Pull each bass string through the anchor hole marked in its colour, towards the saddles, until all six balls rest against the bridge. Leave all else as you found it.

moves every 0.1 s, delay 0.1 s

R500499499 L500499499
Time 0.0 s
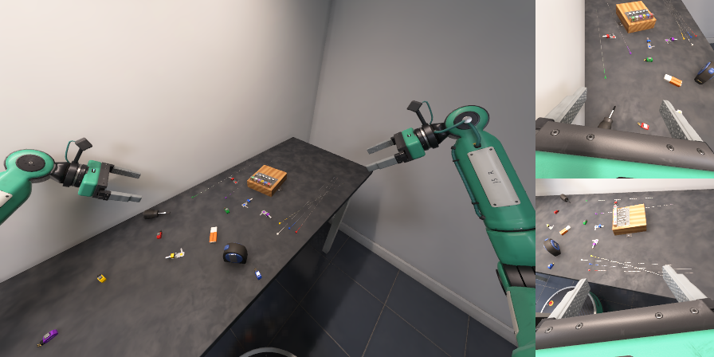C540 R580581369431566528542505591110e640602284 L397599357565564541549505413110e344592247 E498539

R500498499 L500497499
R500494499e499495501 L501493499e501496502
R501488499e499489501 L501488499e501490502
R501483498e499484501 L500483498e501485501
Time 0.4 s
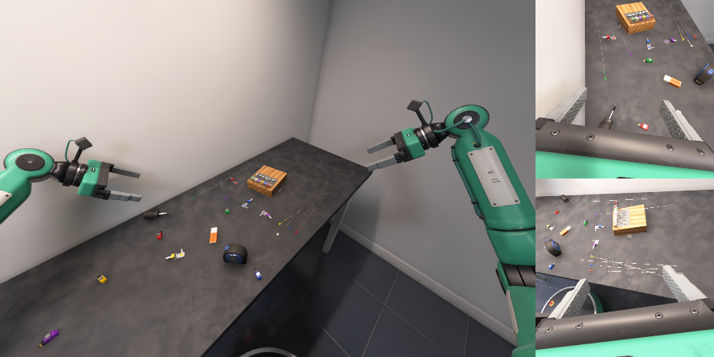C540 R580580369431566528542506591110e640602284 L397598357565564541549505413110e344592247 E498539

R500479498e499480502 L500479498e501482502
R500474499e499477503 L500474499e501480503
R500473499e499477503 L500474499e501480504
R500477499e499479502 L500477499e501481502
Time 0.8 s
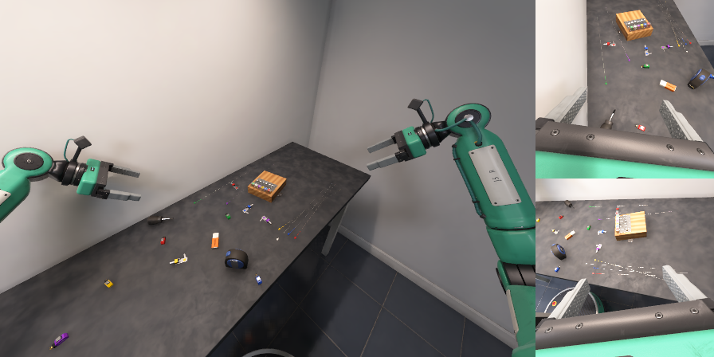C540 R580579369431566528542505591110e640601284 L397597357565564540549505413110e344591247 E498539

R501478499e499480502 L500478499e501481502
R501480499e499481501 L501479499e501481502
R500480499e499480501 L501479498e501481502
R500479499e499480501 L500479498e501481502
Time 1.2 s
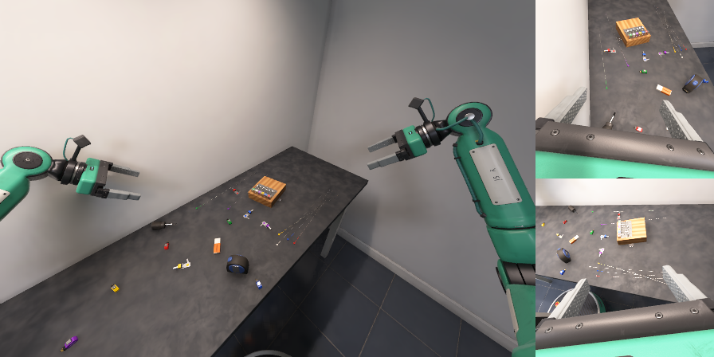C540 R580579369431566528542506591110e640601284 L397597357565564540549505413110e344591247 E498539

R500479498e499480501 L500480499e501482502
R500479498e499480501 L500480499e501482502
R501479499e499480501 L500479499e501481502
R501479499e499480502 L500478499e501481502
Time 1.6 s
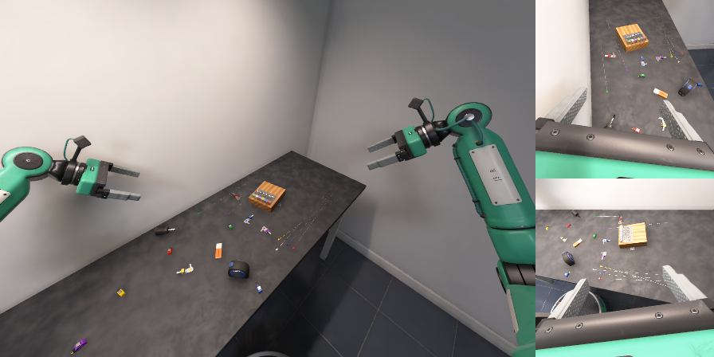C540 R580579368431566528542506591110e640602284 L397597357565564540549505413110e344591247 E498539

R500479499e499480502 L501478498e501482503
R500479499e499481502 L501479498e501483502
R501481499e499482501 L500481499e501483502
R501481499e499482501 L500481499e501483502
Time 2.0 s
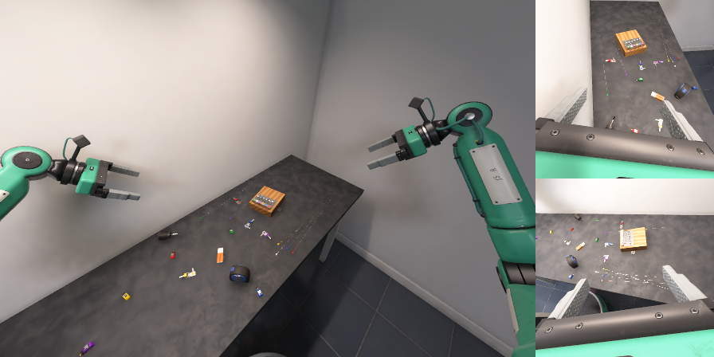C540 R580579369431566528542506591110e640601284 L397597357565564540549505413110e344591247 E498539

R500481499e499482501 L500481499e501483502
R500481498e499482501 L500481498e501483502
R500481498e499482501 L500481498e501483502
R500484498e499483500 L501484498e501484502
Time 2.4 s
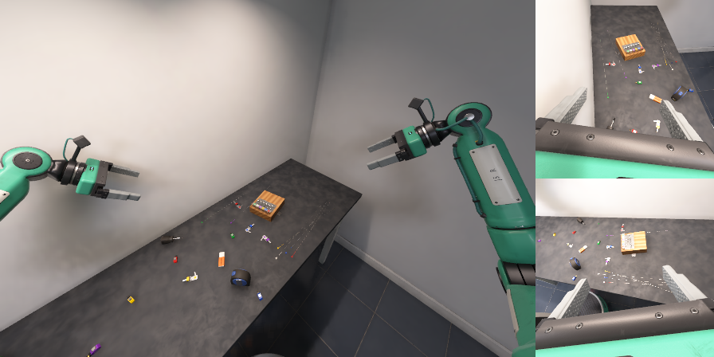C540 R580579368431566528542506591110e640601284 L397597356565564540549505413110e344591247 E498539

R500490499e499487499 L501489499e502488501
R501495499
hold
hold
